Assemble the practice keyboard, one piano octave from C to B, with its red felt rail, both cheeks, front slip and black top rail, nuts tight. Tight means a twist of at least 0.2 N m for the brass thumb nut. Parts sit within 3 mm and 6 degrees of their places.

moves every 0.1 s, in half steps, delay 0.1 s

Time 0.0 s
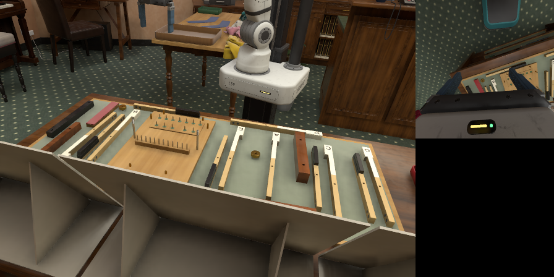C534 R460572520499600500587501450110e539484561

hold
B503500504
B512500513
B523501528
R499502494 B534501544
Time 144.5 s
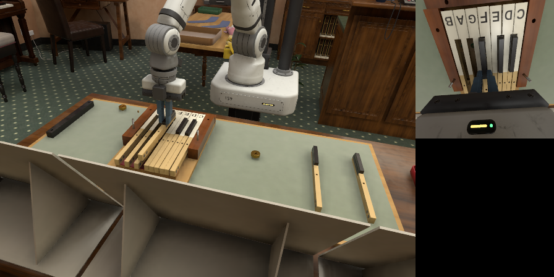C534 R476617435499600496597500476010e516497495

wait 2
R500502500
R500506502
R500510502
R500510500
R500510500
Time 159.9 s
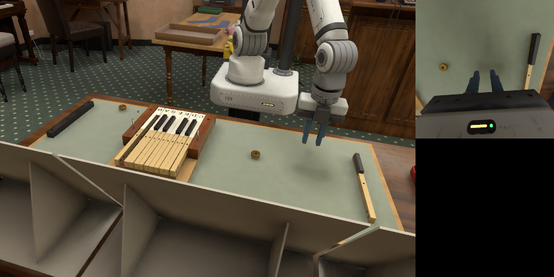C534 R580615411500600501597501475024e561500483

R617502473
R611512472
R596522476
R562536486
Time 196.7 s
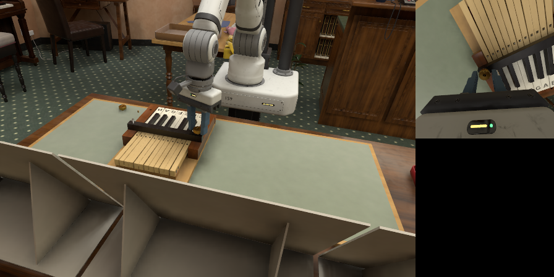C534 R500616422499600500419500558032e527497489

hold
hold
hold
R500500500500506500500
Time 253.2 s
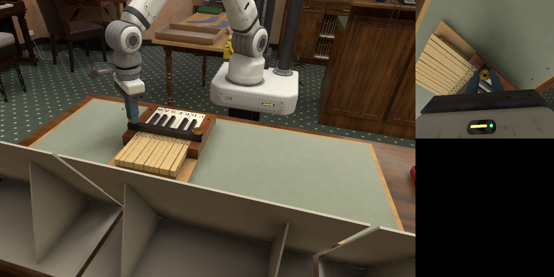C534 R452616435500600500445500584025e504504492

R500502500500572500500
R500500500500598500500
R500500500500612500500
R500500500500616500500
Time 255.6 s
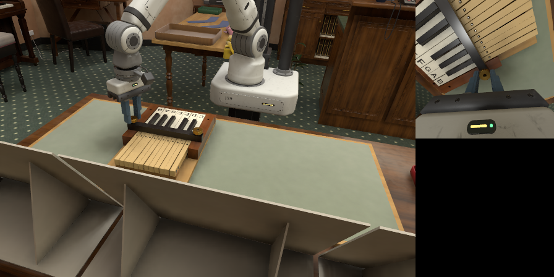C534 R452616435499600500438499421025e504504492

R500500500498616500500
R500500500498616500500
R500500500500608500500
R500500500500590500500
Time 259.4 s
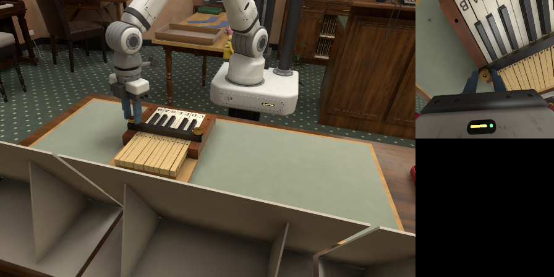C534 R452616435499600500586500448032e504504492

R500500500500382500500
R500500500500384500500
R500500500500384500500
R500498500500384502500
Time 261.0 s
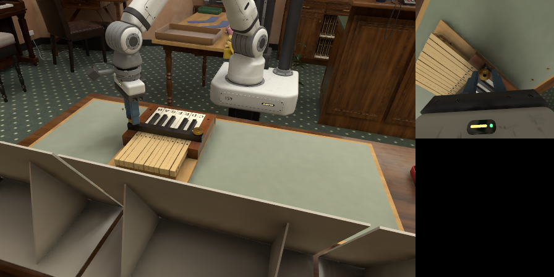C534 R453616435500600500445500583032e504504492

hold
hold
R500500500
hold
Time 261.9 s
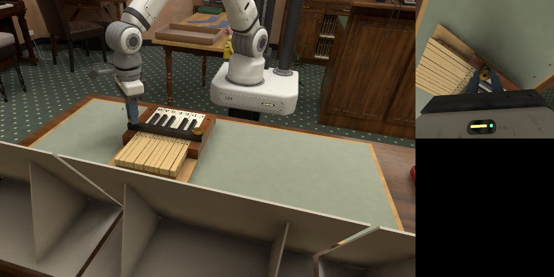C534 R453617435500600500455500590025e504505492

R500500500500610500500
R500500500500616500500
R500500500500616500500
R500500502500616500500
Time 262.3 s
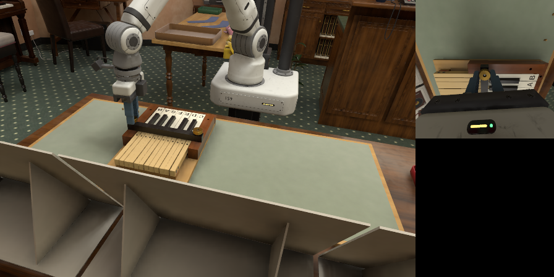C534 R453617434499600500525500597025e504505492

R500500502500616500500
R500500502500618500500
R500500502500618500500
R500500502500616500500
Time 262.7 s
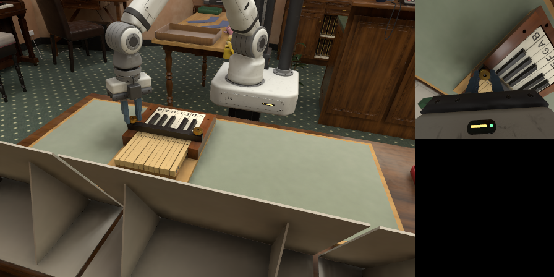C534 R452617434499600500588501548025e504505492

R500500502500616500500
R500500502500616500500
R500500502500618500500
R500500502500618500500
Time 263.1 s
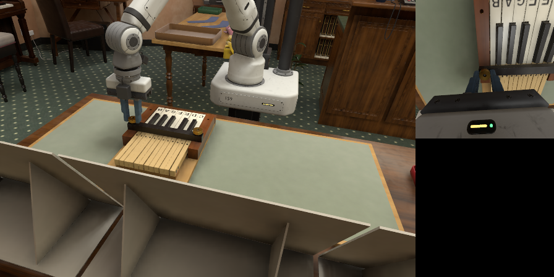C534 R452617434499600500595501470025e504505492

R500500502500616500500
R502500502500616500500
R502500502500616500500
R502500500500618500500
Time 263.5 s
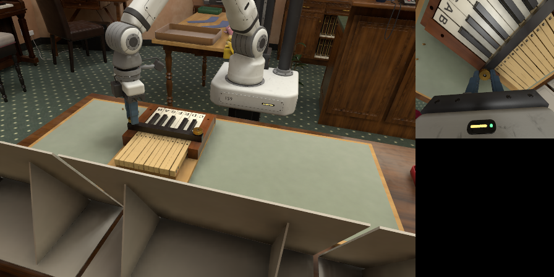C534 R452617434499600500544500410025e504505492

R502500500500618500500
R502500500500616500500
R502500500500616500500
R502500500498616500500
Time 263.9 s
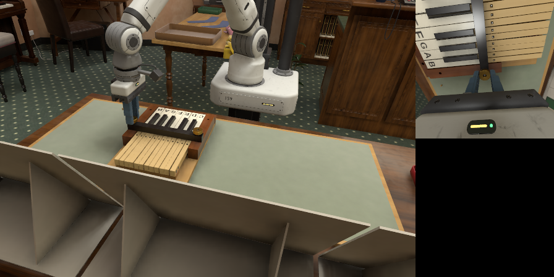C534 R452617435499600500474500403025e504505492

R502500500498618500500
R500498500500618500500
R500498500500616500500
R500498500500616500500
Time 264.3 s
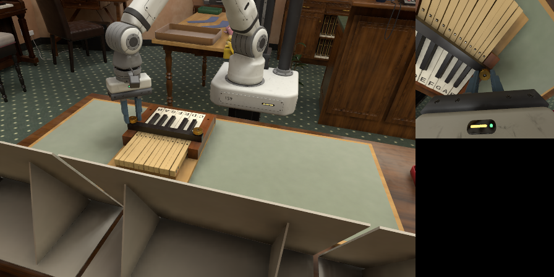C534 R452617435499600500408499461025e504505492

R500498500498608500500
R500498500498590500500
R500498500500562500500
R500498500500530500500
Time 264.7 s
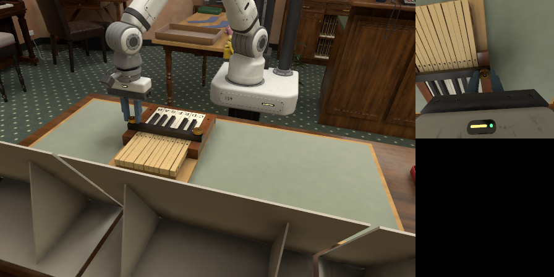C534 R452617435499600499406500533025e504504492

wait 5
R500496500
hold
hold
R500496500500500500514
R500496500500500500507
hold
hold
hold
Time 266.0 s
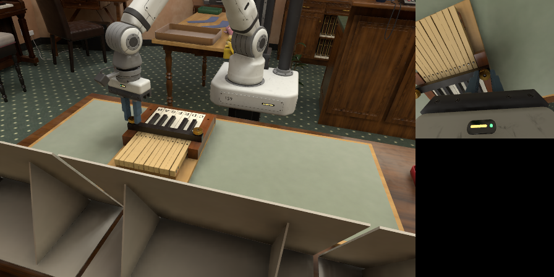C534 R452617435499600500411500545025e504505492

hold
hold
hold
R500502500500486500500
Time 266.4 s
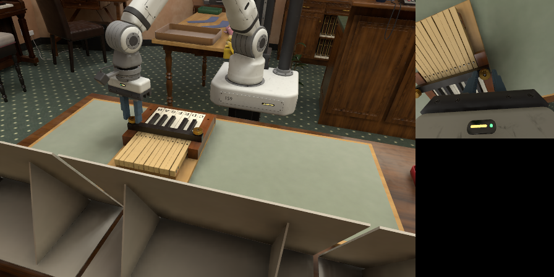C534 R452616435499600500411500545032e504504492

R500500500500458500500
R500500500500428500500
R500500500500402500500
R502500502500388500500
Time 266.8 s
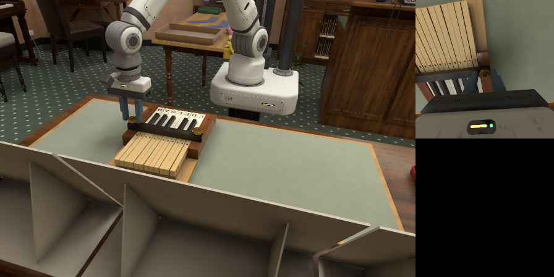C534 R452616434499600500402499520032e504504492

R500500502500382500500
R500500500500382500500
R500500500500380500500
R500500500500380500500
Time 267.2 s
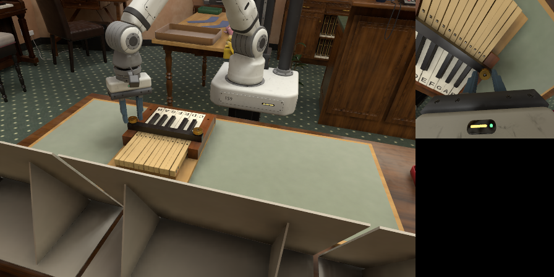C534 R452616435499600500412499453032e504504492

R500498500500382500500
R500498500500382500500
R500500500500382500500
R500500500500380500500
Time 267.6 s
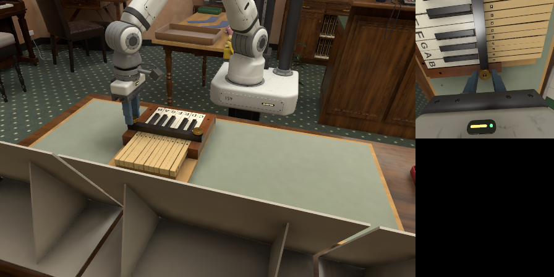C534 R452616435500600500485500401032e504504492

R500500500500380500500
R500500500500380502500
R500500500500382502500
R502498500500392500500
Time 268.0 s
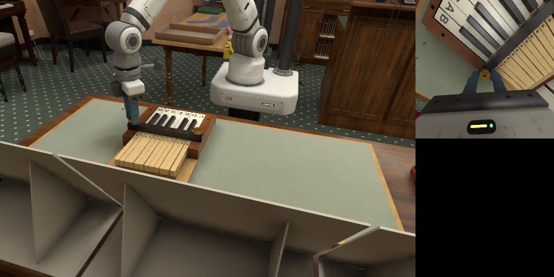C534 R452616434500600500554500416032e504505492

R500498502502408500500
R500500502500438500500
R500500500500470500500
hold
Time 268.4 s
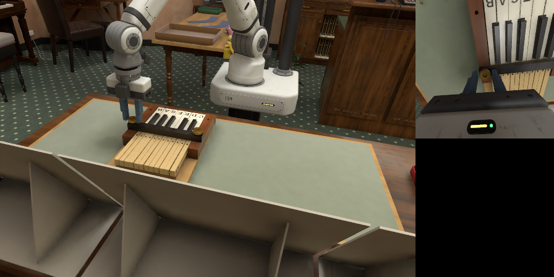C534 R452616435499600500597501475032e504504492

hold
R500500500500500500468
hold
hold
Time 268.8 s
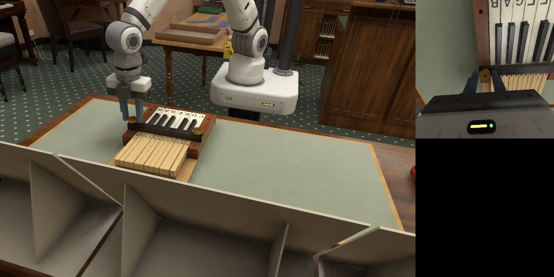C534 R452616435499600500598501478029e504504492

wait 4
R500502500
hold
hold
R500502500500528500500
R500502500500558500500
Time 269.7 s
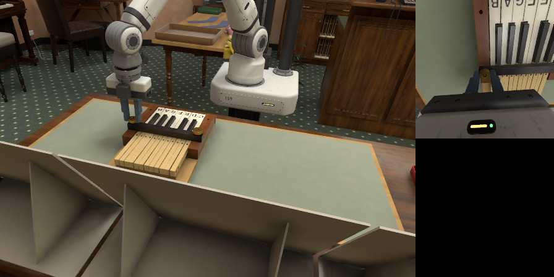C534 R452616435499600500597501478025e504505492

R500502500500588500500
R500502500500606500500
R500502500500618500500
R500502500500620500500
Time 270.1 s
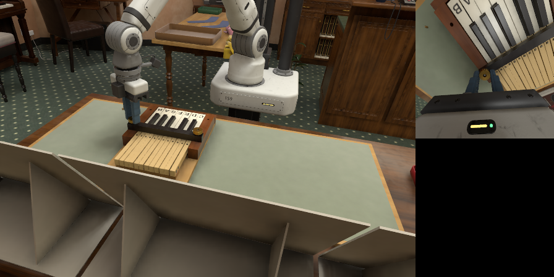C534 R452616435499600500566500425025e504505492

R500502500500620500500
R500502500500618500500
R500502500500618500500
R500502500500616500500
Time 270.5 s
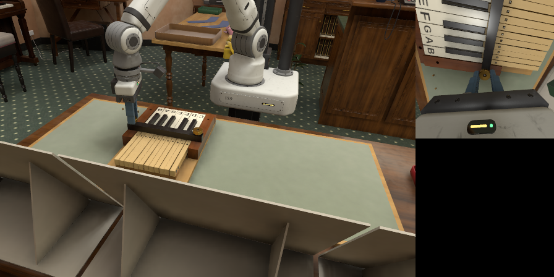C534 R452616435499600500489500401025e504505492

R500502500500602500500
R500502500500584500500
R500502500500570500500
R500502500500564500500
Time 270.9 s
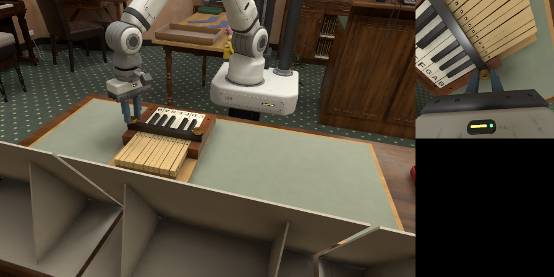C534 R452616434499600500430500428025e504505492

R500502500500560500500
R500502500500558500500
R500502500500546500500
R500500500500500500500
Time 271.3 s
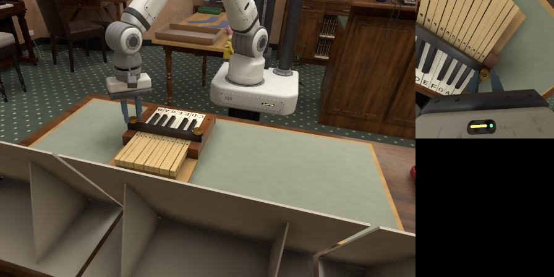C534 R452617434499600500408499462025e504505492

hold
hold
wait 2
R500500500500502500500
R500500500500522500500
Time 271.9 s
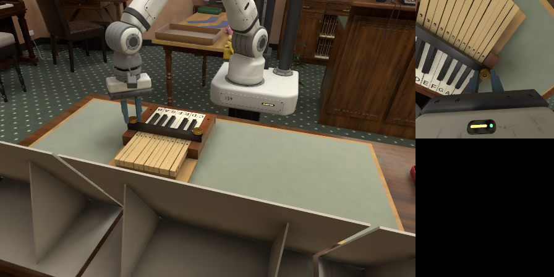C534 R452617434499600500409500458025e504505492

R500500500500542500500
R500500500500556500500
R500500500500558500500
R500498500500558500500
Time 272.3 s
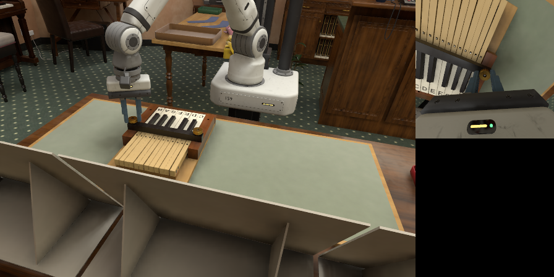C534 R452617434500600500403500475025e504505492

R500498500500554500500
R500498500500536500500
hold
hold
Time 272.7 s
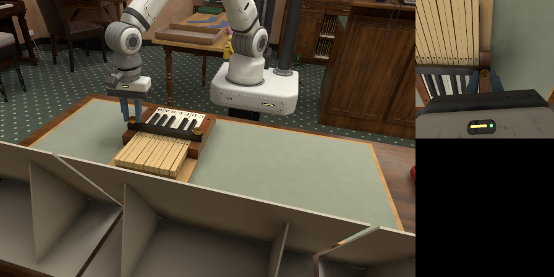C534 R452617434500600500401500514025e504505492

hold
R500500500500516500500
R500500500500530500500
R500500500500538500500
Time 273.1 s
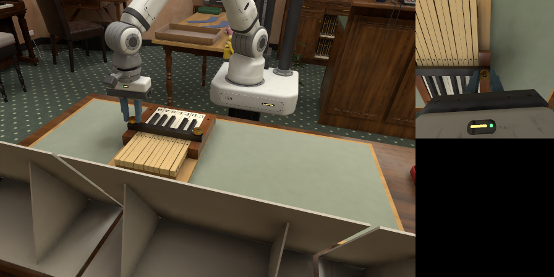C534 R452617434500600500402500519025e504505492

R500500502500534500500
R500500502500522500500
R500500500500510500500
R500500500
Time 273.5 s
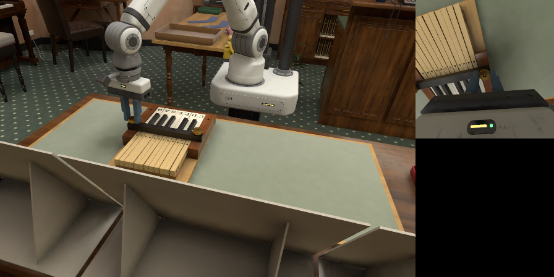C534 R452617434500600500408500539025e504505492

hold
hold
R500500500500502500514
R500500500500500500507
hold
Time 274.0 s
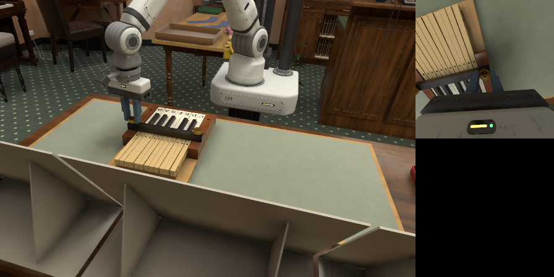C534 R452617434500600500409500541027e504505492

hold
hold
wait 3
R502474500
R503448504
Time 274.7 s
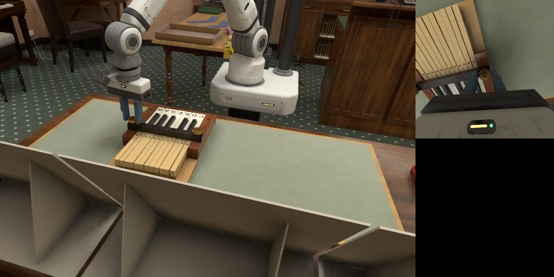C534 R452617434500600500408500540032e504505492

R517424520
R535418541500500500528
R555424560
R567438573
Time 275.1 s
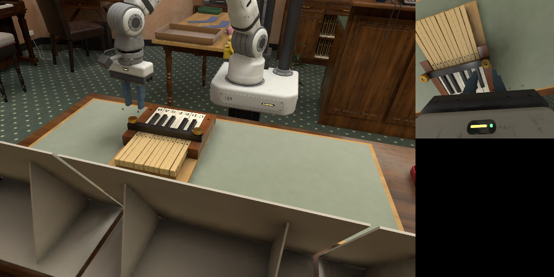C534 R454606437500600500408500540032e510498498

R570450578
R569454576
R555464560
R539474543
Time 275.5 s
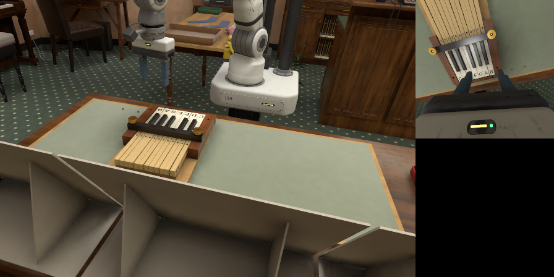C534 R467594451499600500408500540058e524488514

R519488521
hold
hold
hold
